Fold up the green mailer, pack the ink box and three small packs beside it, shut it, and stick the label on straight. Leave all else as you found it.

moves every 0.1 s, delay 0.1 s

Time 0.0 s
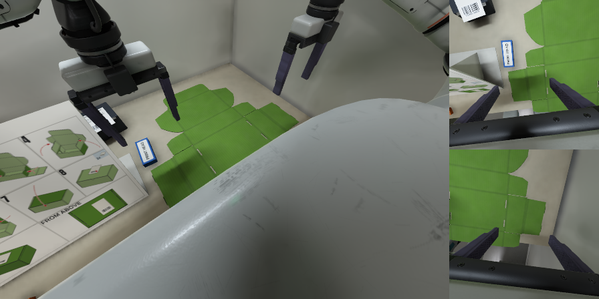C557 R551573362500600500580500560128e607529317 L451573314500600500580500560128e407514254 E463557

hold
R491496501501506496500
R476491503503514491500
R467488504504514487500e464454524
R467486504503507485500
R477489503502502489500
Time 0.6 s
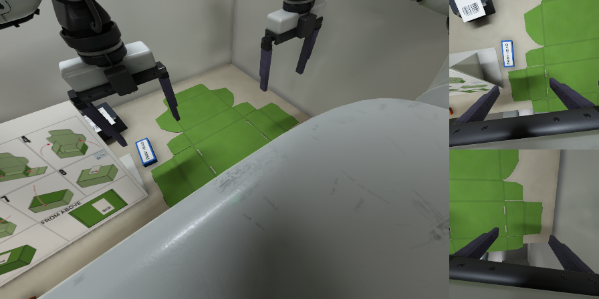C557 R540569363516599503587484546128e598516324 L451573314500600500580500560128e407514254 E463557

R490495501
hold
hold
hold
hold
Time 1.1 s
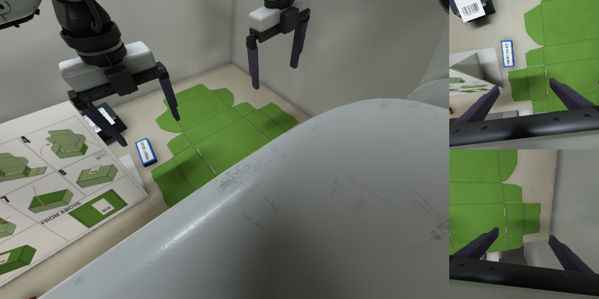C557 R536567363523597504586478546128e588508328 L451573314500600500580500560128e407514254 E463557

hold
hold
R500497500 L500497500
R500490500e499489500 L500490500e500491500
R500482500e499480500 L500482500e500482500
R500478500e499477500 L500478500e500478500
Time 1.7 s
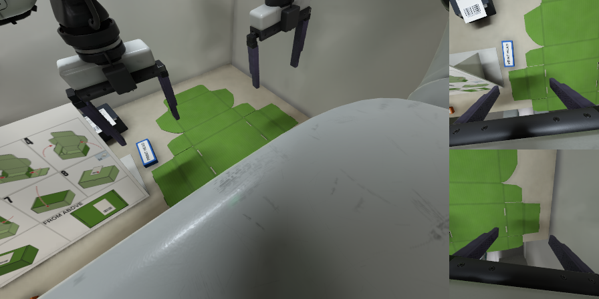C557 R536567363522597504586478546128e588509328 L451572314500600500580500560128e407515254 E463557

R500479500e499480501 L500479500e500479500
R500484500e499482501 L500484500e500482500
R500493500 L500493500
L500499500
R500500500500500499500
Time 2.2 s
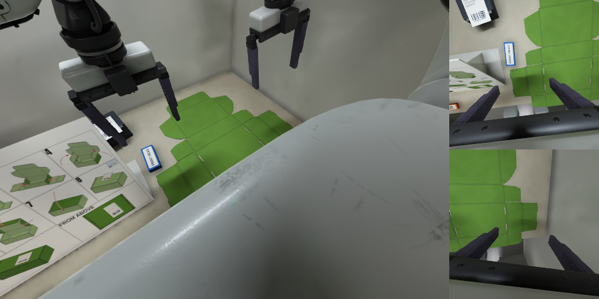C557 R536567363522597504586478546128e588508328 L451573314500600500580500560128e407514254 E463557

hold
hold
B500500501
B500500510
B500500526
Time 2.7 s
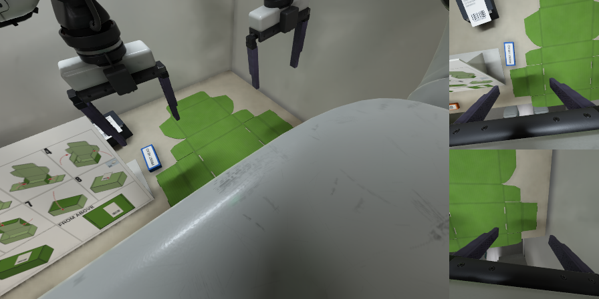C557 R536567363523597504586478546128e588507328 L451573314500600500580500560128e406514254 E463557

B500500542
R498499500 L498500499 B500500550
B500500549
B500500537
B500500518
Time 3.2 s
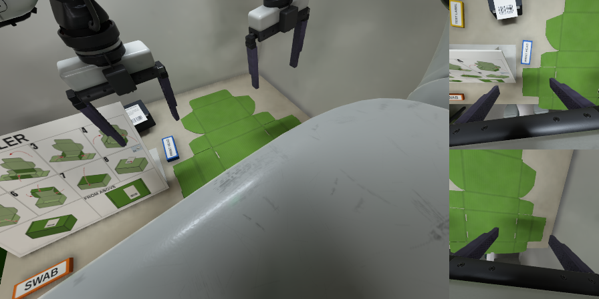C557 R536567363523597504586477546128e589507327 L451573314501600500580500560128e407514255 E463557

B494500504
R502501500 L502500501 B482500499
B467500499
B455500500
B446500500
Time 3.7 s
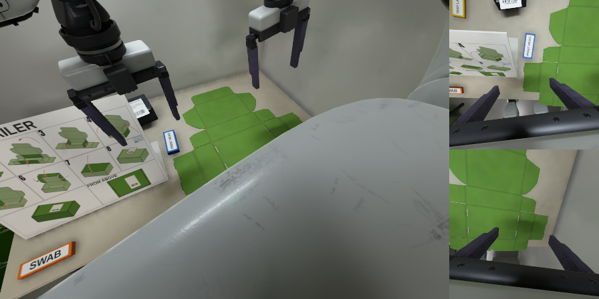C558 R536567363523597504586477546128e587507330 L451573314501600500580500560128e405514256 E463557

B442500501
B443500501
B448500501
B457500500
B469500500
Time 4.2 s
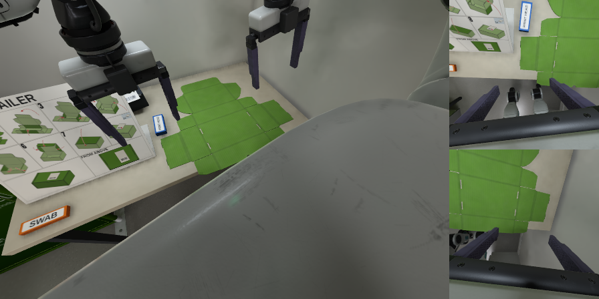C557 R536567363523597505586477546128e586507330 L451573314500600500580500560128e405514256 E463557

B484500500
B496500495
B502500481
B502500465
R502500500 B500500456
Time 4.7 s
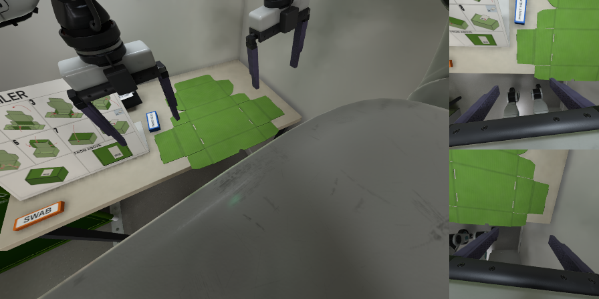C557 R536567363523597504586477546128e587507329 L451573314501600500580499560128e407514252 E463557

B499500460
B499500475
hold
hold
hold
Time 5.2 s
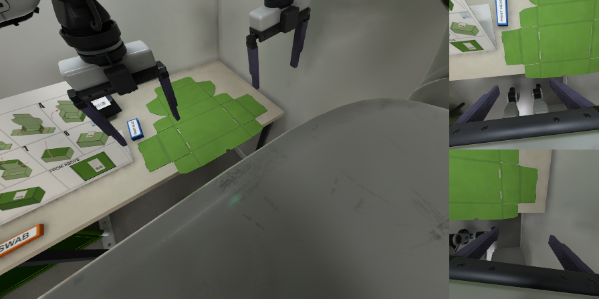C557 R536567363523597504586478546128e588507328 L451573314500600500580500560128e407514254 E463557

R500500500
hold
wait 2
L501502500
L505508501500499499500
L510515502501498497500e498516503
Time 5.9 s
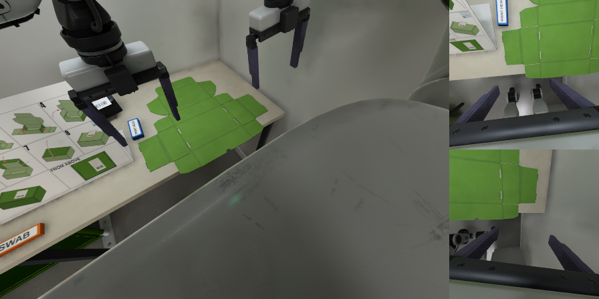C557 R536567363523597504586477546128e588507328 L452574314501600500580499561128e407515254 E463557

L515522503502497495500e496524503
L520528503502496493500e497531504
L525532503502494492500e498536503
L531534503503493490500e498542502
L535534501503492488500e499548499
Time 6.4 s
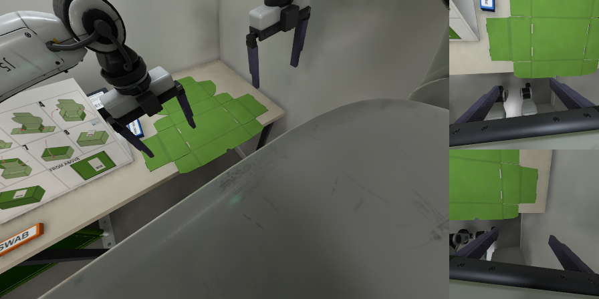C557 R536566363523597504586478546128e588507328 L464589316514599505573486567128e406531256 E463557

L538532500503490486500e501551496
L540529500503489485500e504552493
L541525499503488484500e506552490
L540520498503488484500e508549488
L536515499502488484500e510546486
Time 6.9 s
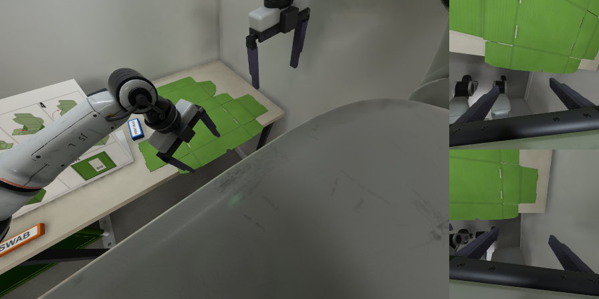C557 R536567363523597504586477546128e588507328 L485605315539591515550465579128e408560252 E463557

L532510499501488485500e512541485
L528507499500488487500e512535485
L522504499500489488500e510529486
L516502500500492490500e508523487
L511501500500494493500e506516491
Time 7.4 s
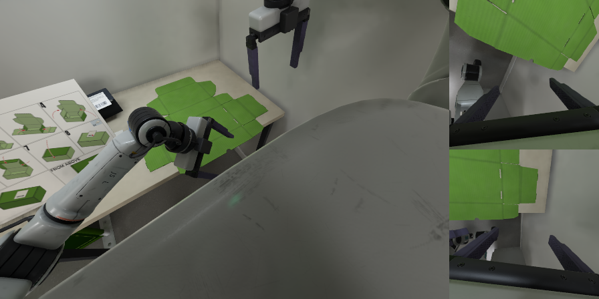C557 R536567363523597504586477546128e588507328 L499608315555579526523456587128e414578245 E463557

L507500500500497496500e504509495
hold
hold
hold
L500501500500499500500
L504502501500495497500
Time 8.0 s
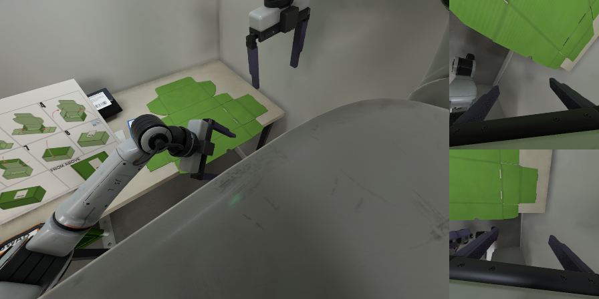C557 R536567363523597504586477546128e588507328 L501608315557577527519455587128e415580243 E463557

L509502502499488491500
L513501503498481484500
L515499503497477480500
L514497502497478479500
L511494501497481481500e509522472
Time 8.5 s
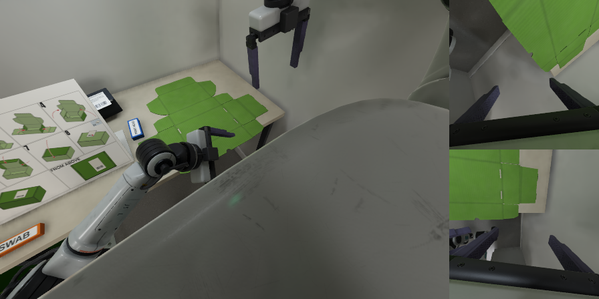C557 R536567363523597504586478546128e588507328 L507608317564563543480459589128e418590234 E463557

L506495500498487486500e505514480
L502497500499494493500
L501499500
hold
hold
hold
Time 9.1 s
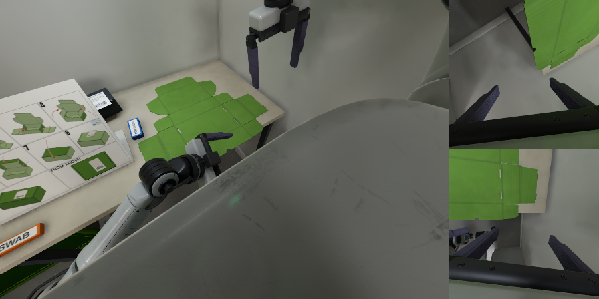C557 R536567363523597504586478546128e588507328 L509607317567553552460466585128e421597226 E463557

L500500500500499499500
L501498500500497497500
L502496500500495494500e513511487
L501495500499492492500e522517480
L499496500498489490500e527519475
L495498501497488490500e527517474
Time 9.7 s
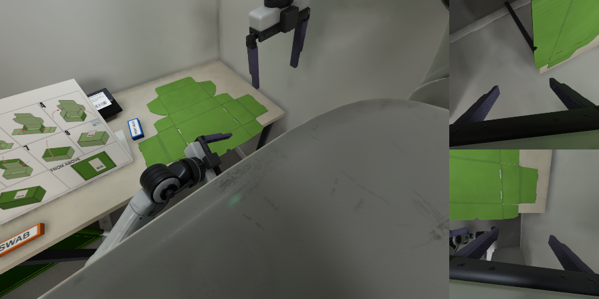C557 R536567363523597504586477546128e588507328 L510605317567548557451471582128e427601220 E463557

L494500501497489492500e523513477
L495501500498492495500e516508484
L497500500e508504492
L499500500500499499500e502501497
hold
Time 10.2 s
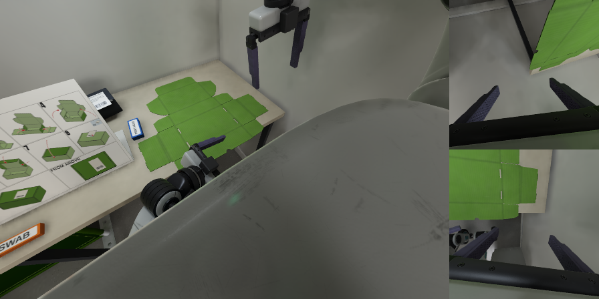C557 R536567363523597504586478546128e588507328 L507605317562542566435481574128e437607210 E463557

hold
L500500500
hold
R498500502501500500500
R495499504502501500500
R492498506504501499500e494501504
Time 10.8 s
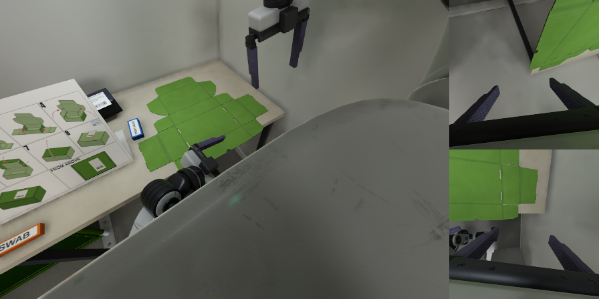C557 R535567364523597505586477545128e588507328 L507605317562542566435481573128e437607210 E463557

R489498508505501499500e492503506
R486499510506502500500e489502507
R482498511507502500500e486503509
R477498511508502501500e484504510
R472499512509502502500e482506511
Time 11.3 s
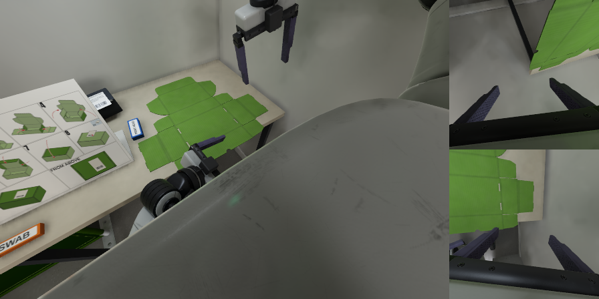C557 R526566369524596516588471539128e580508332 L507605317562542566435481573128e437607210 E463557

R468500512509503503500e480509512
R464502511509503504500e479512512
R461504509509503506500e477515512
R457506507508504508500e477519512
R455507504507505510500e475523512
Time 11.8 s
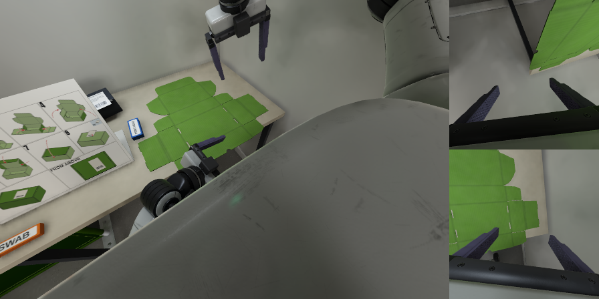C557 R506567375517594530592474528128e567515339 L507605317562542566435481573128e437607210 E463557

R454510502505506512500e477526510
R454512499504507514500e478529508
R455513497502508515500e476535507
R457515496500510515500e477538505
R461518496498512516500e479539501 Le500500500
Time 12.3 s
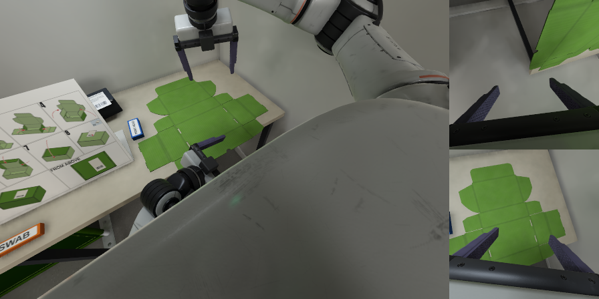C557 R483573374500594534599495514128e556529343 L507605317562542566435481573128e437608210 E463557

R466519496496514516500e483543498
R472520496494516516500e485542495
R477524496493517515500e487543492
R483525498492518514500e489543489
R489527499491520512500e492541487
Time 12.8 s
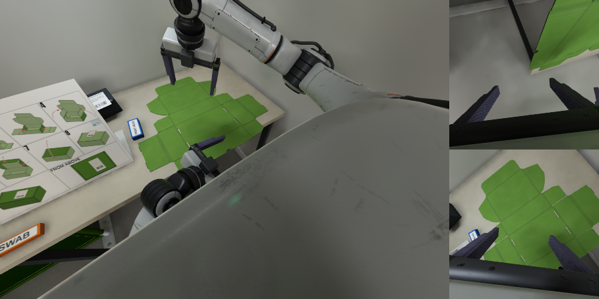C557 R467584372482595527596523483128e546551342 L507605317562542566435481573128e437607210 E463557

R495528500490520511500e494538485
R499529501490520509500e496536484
R504530501490520507500e497533483
R507531501490519506500e499530482
R510529501491517505500e500526483
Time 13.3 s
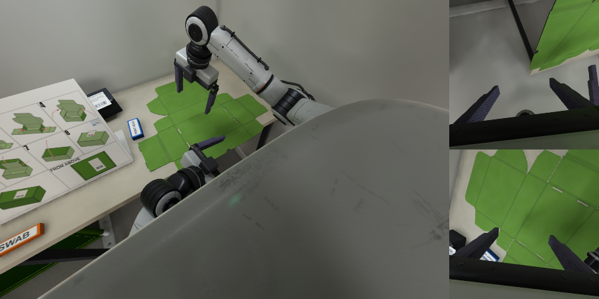C557 R466600372473595517576531444128e543572333 L507605317562542566435481573128e437607210 E463557

R511527500492515503500e501523484
R511524500494513502500e501518487
R509520499495511501500e501514489
R508515499496509500500e500510491
R506510499497506500500e500507494
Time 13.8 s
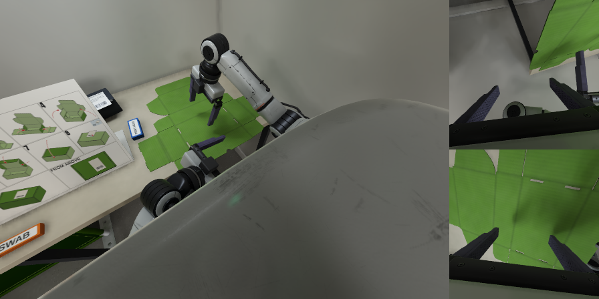C557 R472613372472595511557526422128e544583325 L507605317562542566435481573128e437607210 E463557

R503505499
R501502500
R500500501500500500500
hold
hold
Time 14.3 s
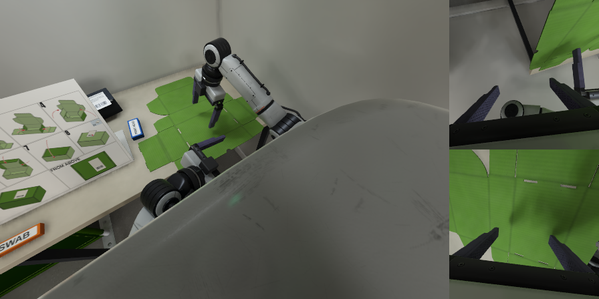C557 R473615372472596510554524420128e544585324 L507605317562542566435481573128e437607210 E463557

R500499500500500500460 L493504498498495498460
R500500500500500500460 L486508497496490495460
R500502499500500500460 L484509496495488494460
R500505499500500500460 L484509496496488494500
R500509500500500500460 L485513496496488495500e506503478
